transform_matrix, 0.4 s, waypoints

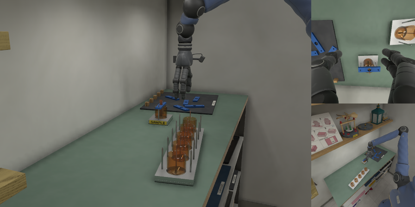R 365 -743 139, 0 1 -100, 75 66 0, 114, tips 0 -72 177, 15 63 178, -15 66 178. Base. Camera 1081 323 415, -46 -85 -25, -88 47 0
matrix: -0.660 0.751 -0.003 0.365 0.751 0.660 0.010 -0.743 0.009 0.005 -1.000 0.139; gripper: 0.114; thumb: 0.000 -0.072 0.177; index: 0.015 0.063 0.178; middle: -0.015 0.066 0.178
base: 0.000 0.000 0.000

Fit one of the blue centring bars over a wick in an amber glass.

matrix: -0.543 0.840 -0.006 0.322 0.840 0.543 0.005 -0.838 0.007 -0.003 -1.000 0.139; gripper: 0.083; thumb: 0.000 -0.059 0.177; index: 0.015 0.044 0.174; middle: -0.015 0.046 0.177
